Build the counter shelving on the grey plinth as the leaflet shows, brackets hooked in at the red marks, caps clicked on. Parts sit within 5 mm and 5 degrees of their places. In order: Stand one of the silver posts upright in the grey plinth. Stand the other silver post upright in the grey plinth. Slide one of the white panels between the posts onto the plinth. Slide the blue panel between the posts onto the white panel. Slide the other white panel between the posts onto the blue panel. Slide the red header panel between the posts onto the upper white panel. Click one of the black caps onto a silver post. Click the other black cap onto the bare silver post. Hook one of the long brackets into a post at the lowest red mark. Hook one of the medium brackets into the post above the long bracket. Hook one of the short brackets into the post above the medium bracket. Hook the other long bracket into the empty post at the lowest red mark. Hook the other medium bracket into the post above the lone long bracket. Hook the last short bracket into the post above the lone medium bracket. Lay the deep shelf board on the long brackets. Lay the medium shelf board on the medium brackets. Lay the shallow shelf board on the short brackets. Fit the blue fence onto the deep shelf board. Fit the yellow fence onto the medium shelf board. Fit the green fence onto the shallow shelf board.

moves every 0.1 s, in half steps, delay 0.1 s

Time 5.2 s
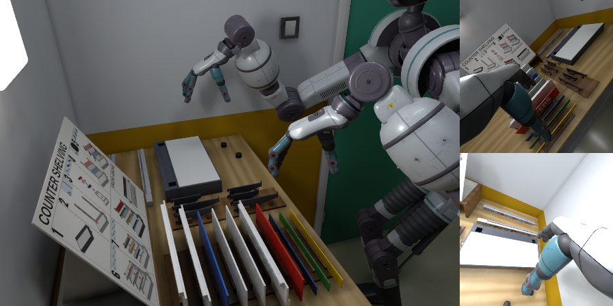C529 R476609544500600500400500510119t521486652i530630654m506630655e558638596 L541616429500600500600500491119t521514652i530370654m506370654e642627370

hold
B500500505
B498501518
B496502535
B495503550
B494504561
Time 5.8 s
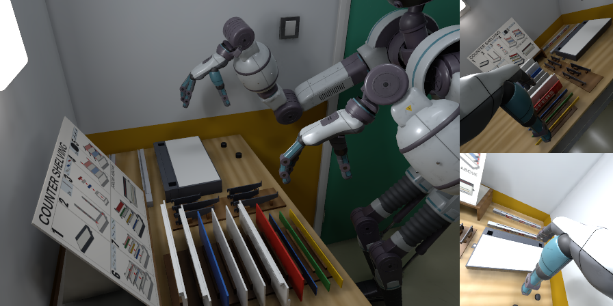C529 R477609525500600500400500500119t521486652i530630654m506630655e553638584 L552616417500600500600500500119t521514652i530370654m506370654e658626367

B493504565
B493504564
B494503557
B496503546
B497502531
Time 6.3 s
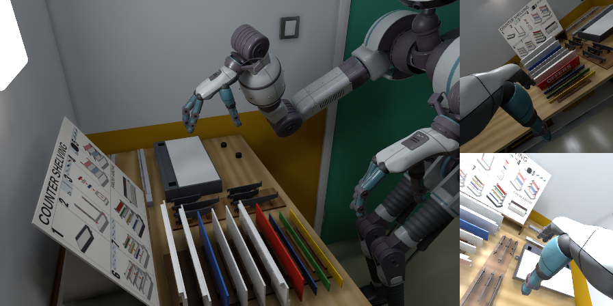C529 R486609479500600501403500478119t521486652i530630654m506630655e547638554 L584616391500600500597500522119t521514652i530370654m506370654e698627366

B499501514
hold
hold
hold
hold
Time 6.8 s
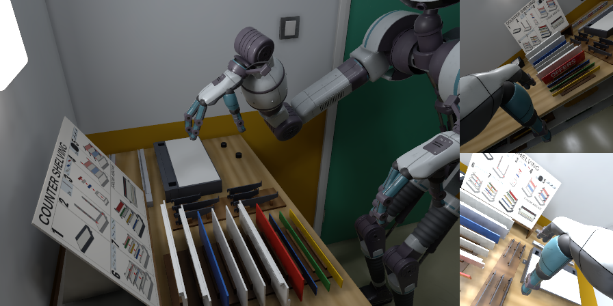C529 R487609475500600500403500475119t521486652i530630654m506630655e546638551 L587616389500600500597500525119t521514652i530370654m506370654e702627367

hold
R521510499504500501500e487488538 L479498498504506501500t500497501i500503501m500503500
R542524501506500503500e473476573 L453494498508512506500t500494501i500506501m500507500
R559536504510502504500e465460596 L428490497513518507500t500491501i500509501m500509500
R578548503513502504500e462444598 L411488494515522510500t500490500i500509500m500510500
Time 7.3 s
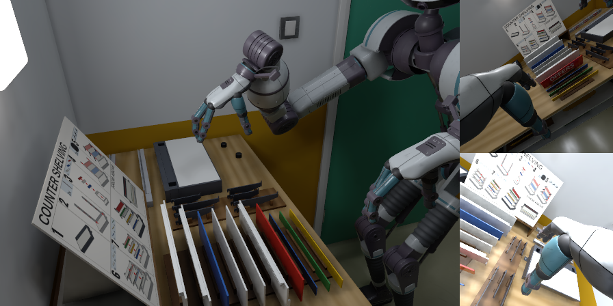C529 R496614475497600505403499476119t521486652i530630654m506630655e542633564 L578615389497600506599502517109t522507653i530378655m506377654e698622363

R590550501513500504500e462428590 L401484493518526513500t500490500i500509500m500510500
R593554501511500503500e465420570 L401486493520526514500t500490500i500510500m500511500
R581548503511500503500e470422546 L412488493518522513500t500490500i500510500m500511500e461454477
R566540502510500502500e474428525 L424490493514518512500t500489500i500510500m500511500
R562534501508502500500e477430511 L431490495513516510500t500489500i500510500m500511500
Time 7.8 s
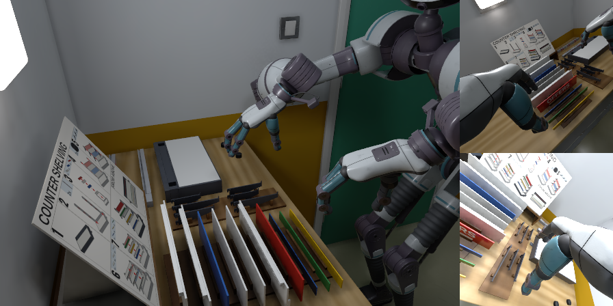C529 R517627476491598517403495476119t521486652i530630654m506630654e532613580 L553611387491597522599510496076t522491653i530394655m506394654e686608356

R564536500508502500500e479428501 L431492495514518512500t500489500i500511500m500510500
R564538500510500502500e480428491 L428492495514518512500t500490500i500511500m500510500
R566538500510500502500e481426480 L424492496514518512500t500491500i500506500m500505500
R574542501511502503500e481418466 L417490500513518510500t500493500i500505500m500505500
R581548503511502503500e485414447 L408490506511518509500t500498500i500504500m500505500
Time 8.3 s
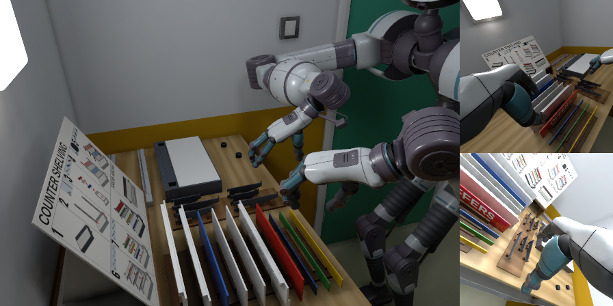C529 R536638477488596526403494477119t521486652i530630654m506630655e527593576 L533609387488593536596520481048t522476653i530407655m506407654e664617358

R585554507513502502500e491422436 L405488520506514506500t500502500i500502500m500501500
R585560513513502502500e497438428 L405490537500510500500t500492498i500507498m500503499
R580564520511502500500e501458432 L409490555492502497500t499500500i500501500m500501500
R577570528509504497500e504482441 L415492568485496493500t500499500i500501500
R570572535506504497500e505480445 L422492578480492491500i500497501
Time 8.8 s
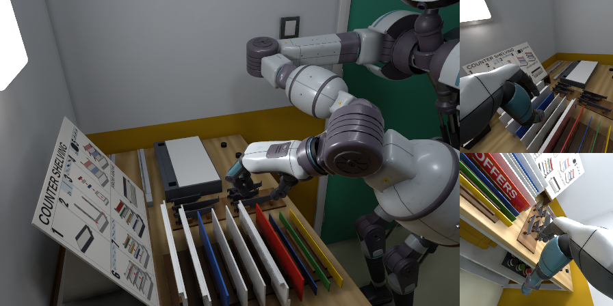C529 R558655482486592536402494479119t521486652i530630654m506630655e527578558 L508606398493594535595517473042t521473653i530412655m506411654e632618366

R562574541504504496500e506466446 L427494582479488490500i500499500
R554576545504506493500e509462446 L429496582480488491500
R549580547504506493500e506498463 L429498582485490493500
R543584545502506493500e504546485 L428500581489492494500
R540588539502504493500e504572496 L428500581490492496500
